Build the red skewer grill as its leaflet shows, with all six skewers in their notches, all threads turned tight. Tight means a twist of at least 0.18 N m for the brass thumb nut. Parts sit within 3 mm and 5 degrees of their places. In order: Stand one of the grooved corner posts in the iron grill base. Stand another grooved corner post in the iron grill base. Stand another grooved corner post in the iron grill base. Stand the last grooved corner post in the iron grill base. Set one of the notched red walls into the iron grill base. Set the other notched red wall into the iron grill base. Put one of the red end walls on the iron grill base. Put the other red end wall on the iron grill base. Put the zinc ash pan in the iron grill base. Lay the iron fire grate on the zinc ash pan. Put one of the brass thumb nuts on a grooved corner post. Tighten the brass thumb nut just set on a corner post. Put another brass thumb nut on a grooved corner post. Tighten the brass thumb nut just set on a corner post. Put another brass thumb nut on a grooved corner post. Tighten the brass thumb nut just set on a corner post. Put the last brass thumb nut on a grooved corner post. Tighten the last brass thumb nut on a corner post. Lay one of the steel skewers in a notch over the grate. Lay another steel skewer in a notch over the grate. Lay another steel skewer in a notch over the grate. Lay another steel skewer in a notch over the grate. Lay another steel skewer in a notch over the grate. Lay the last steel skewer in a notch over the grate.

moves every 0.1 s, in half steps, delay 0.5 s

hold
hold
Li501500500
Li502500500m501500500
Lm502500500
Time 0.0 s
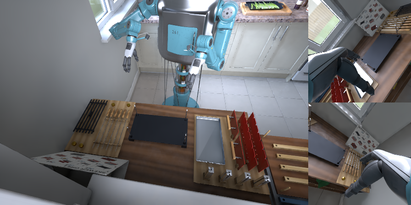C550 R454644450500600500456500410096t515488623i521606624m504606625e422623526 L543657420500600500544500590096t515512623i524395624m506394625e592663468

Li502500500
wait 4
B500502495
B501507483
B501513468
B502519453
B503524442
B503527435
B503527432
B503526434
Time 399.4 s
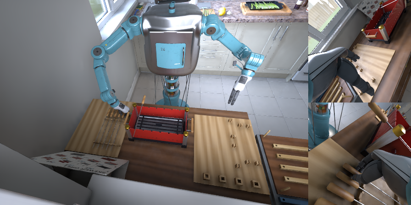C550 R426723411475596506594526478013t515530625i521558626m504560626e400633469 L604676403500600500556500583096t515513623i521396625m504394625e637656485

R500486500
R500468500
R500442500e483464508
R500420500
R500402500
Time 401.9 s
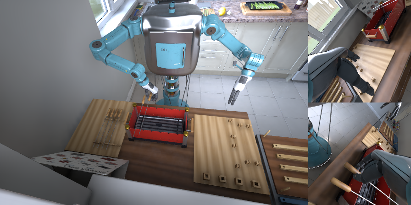C550 R478686417473596503593527476010t515534624i521558625m504559625e408617455 L604676403500600500556500583096t515513623i521396625m504394625e637656485

hold
hold
hold
hold
hold
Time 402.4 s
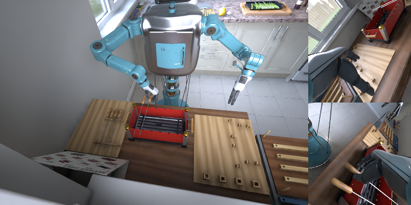C550 R478689417474596502593526476010t515534624i521558625m504559625e408619455 L604676403500600500556500583096t515513623i521396625m504394625e637656485

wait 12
R500502500
R500508500500498500500
R500516500500496498500
R500522500
R500524500500498500500
R500520500
R500516500
R500510500
hold
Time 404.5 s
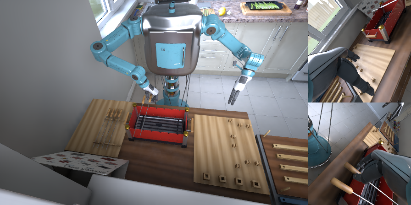C550 R478691417474597502594526477010t515534624i521558625m504559625e408620455 L604676403500600500556500583096t515513623i521396625m504394625e637656485

hold
hold
R500500500
hold
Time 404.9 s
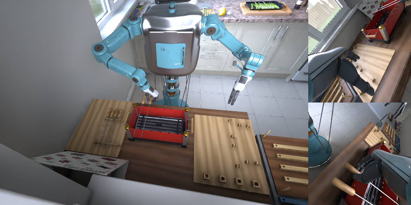C550 R478695417474597502594526478010t515534624i521558625m504559625e409622455 L604676403500600500556500583096t515513623i521396625m504394625e637656485

hold
hold
hold
hold
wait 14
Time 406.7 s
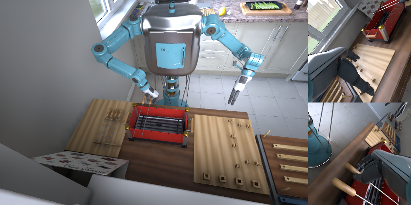C550 R478696417474597502594526478010t515534624i521558625m504559625e409622455 L604676403500600500556500583096t515513623i521396625m504394625e637656485

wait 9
R500498500t503520493i499487495m500493497
Rt501508498i500494498m500497499
R500498500t500499500i500501500m500501500
R500496500t500499500
R500484500t500499500i500502500m500502500
R498470500t500498500i500502500m500502500
R492448499t500496500i500504500m500504500e489468505
R478436498e481460512
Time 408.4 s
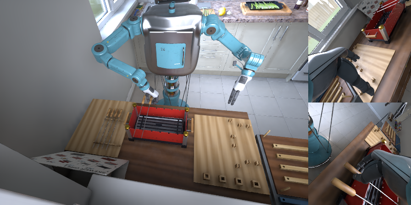C550 R478695417474597502594526478011t515533624i521558625m504560625e409622455 L604676403500600500556500583096t515513623i521396625m504394625e637656485

R442454494502500500500t500499500i500503500e467470529
R411480491
R391494486
R389500488502502500500
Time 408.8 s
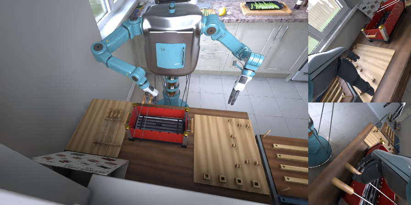C550 R478691417474597502594526478016t515530625i521561626m504562626e408621455 L604676403500600500556500583096t515513623i521396625m504394625e637656485

R391502488
R391500486
R389502486502500500500e478494536
R393508489
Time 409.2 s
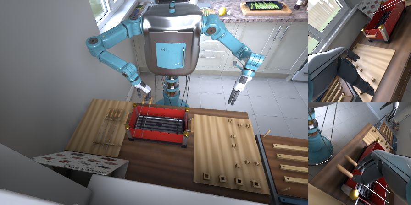C550 R467683416474597502594526478021t515528625i521564626m504565626e401615461 L604677403500600500556500583096t515513623i521396625m504394625e637656485

R403530490502502500500
R416556491
R443582492502500502500
R466598494502500502500
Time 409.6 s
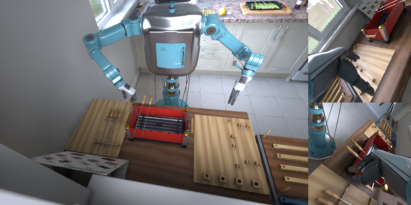C550 R440683413475597503594526478021t515529625i521564626m504565626e394615472 L604676403500600500556500583096t515513623i521396625m504394625e637656485

R488598499e518538480
R498588500e518534482
R500566500
R500544500
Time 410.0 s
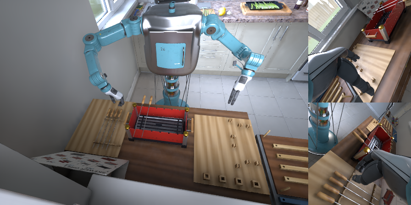C550 R421691411475597505594525477021t515529625i521564626m504565626e391617476 L604676403500600500556500583096t515513623i521396625m504394625e637655485

R500520500
R500506500
hold
hold
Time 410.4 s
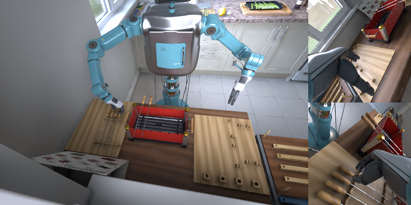C550 R418711411475597506594526478021t515529625i521564626m504565626e395625473 L604676403500600500556500583096t515513623i521396625m504394625e637655485

hold
hold
hold
hold
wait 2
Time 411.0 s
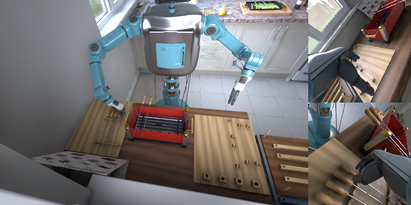C550 R418714411474597506594526478021t515529625i521564626m504565626e396628472 L604676403500600500556500583096t515513623i521396625m504394625e637656485

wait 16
R504510498
R506522499502502500500
R506530499
R502532500
R500528500
R498524502t501504500i500496500m500496500
R496514502t501506500i500494500m500494500
R496504502t500506500i500494500
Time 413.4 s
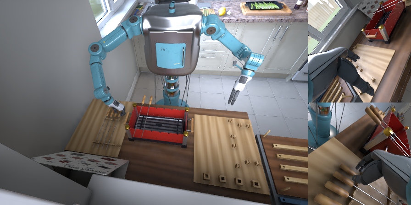C550 R419717411474596506594526477021t515529625i521564626m504565626e397629471 L604676403500600500556500583096t515513623i521396625m504394625e637656485

Rt500501500i500494500m500494500
Rt500502499i500498499m500498499
Rt501511497i500493498m501496498
Rt502522493i499490496m501495497
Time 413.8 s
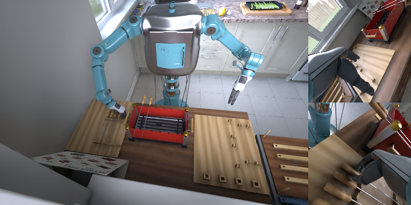C550 R419723411474596507594526477020t515529625i521564626m504565626e399633469 L604676403500600500556500583096t515513623i521396625m504394625e637656485

Rt503527490i499486494m501492496
Rt503525490
Ri499484494m500491496
Ri499484494
